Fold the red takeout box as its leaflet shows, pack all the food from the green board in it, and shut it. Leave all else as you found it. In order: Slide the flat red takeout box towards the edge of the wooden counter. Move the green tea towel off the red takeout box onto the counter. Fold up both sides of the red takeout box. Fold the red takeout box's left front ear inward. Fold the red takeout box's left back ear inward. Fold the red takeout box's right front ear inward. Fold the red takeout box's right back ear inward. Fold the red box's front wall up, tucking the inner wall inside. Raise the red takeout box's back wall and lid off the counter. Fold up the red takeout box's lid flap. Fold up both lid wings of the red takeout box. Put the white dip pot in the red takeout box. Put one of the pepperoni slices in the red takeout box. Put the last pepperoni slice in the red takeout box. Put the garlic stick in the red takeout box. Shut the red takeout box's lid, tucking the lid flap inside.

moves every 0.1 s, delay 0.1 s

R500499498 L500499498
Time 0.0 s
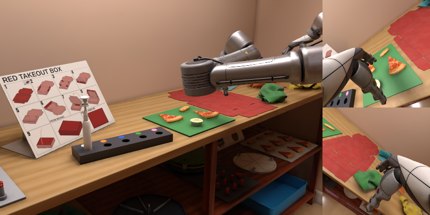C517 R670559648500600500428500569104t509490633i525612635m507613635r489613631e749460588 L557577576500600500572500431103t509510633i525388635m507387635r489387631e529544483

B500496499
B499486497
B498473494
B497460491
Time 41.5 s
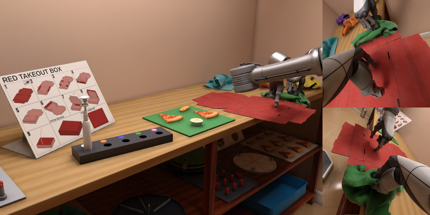C517 R684607667500600500407500462000t517541634i526553636m509554637r489551632e784523658 L645608628493598480470479407046t512492633i516407635m507453580r489457572e582558548

Rt504533485 L500501499
Rt504533485 L500504499
Rt504533485 L500506499
Rt504533485 L499508498
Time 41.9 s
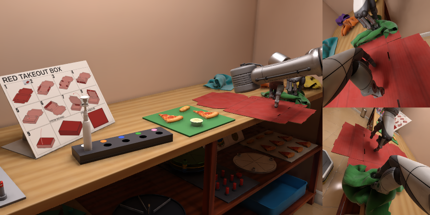C517 R684607667500600500407500462000t517541634i526553636m509554637r489551632e784523658 L645608628493598481470480407045t512492633i516408634m507453580r489457572e582559548

Rt504533485 L499508497i500498500
Rt504533485
Rt504533485 Li500497501
Rt504533485
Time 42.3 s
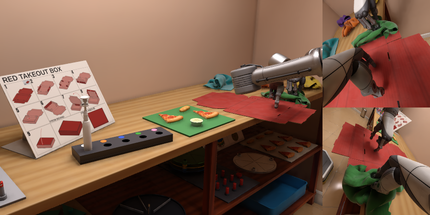C517 R684607667500600500407500462000t517541634i526553636m509554637r489551632e784523658 L645609629494598483469482407045t512492633i516409634m507453580r489457572e582560547

Rt504535483i493480490m496487493 Li500496501
R501500501t505540479i492477488m496485492 L499509497
R502500503t505541479i492476488 L499511497i501495500
R503500504t505541479 L499512497i501494500
R504500504t505541478 L499513497
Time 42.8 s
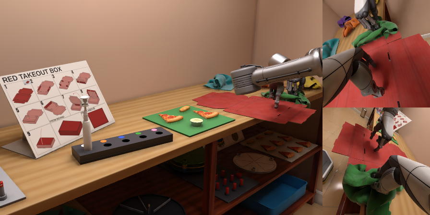C517 R684607668500600500407500462000t517541634i526554636m507554637r489551632e784523658 L645609629494598484469483406045t512492633i516409634m507453580r489457572e582560547

R504501503t506541478m498485491 L499514497i501492501
R503501504t506541478
R503501504t506541478 L498514496i501490501
R503501504t506541478 L498515496i501489501
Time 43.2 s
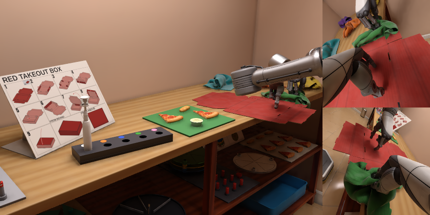C517 R686607670500600500408500462000t517541634i526554636m507554637r489551632e785523657 L645609629495599485469484406044t512492633i516410634m507453580r489457572e582561546

R503501504t506541478 Li501488501
R503501504t506541478 Li501487501
R504501504t506541478
R504501505t506541478 Li501486500
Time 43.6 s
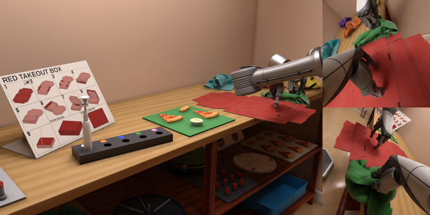C517 R688608671500600500407500462000t517541634i526554636m507554637r489551632e786523657 L645609629495599485469484406044t512492633i516410635m507453580r489457572e582561546

R503501505t506541478 Li501485500
R503501504t506541478 Li501484500
R503501504t506541478
R503501504t506541478 Li501483499
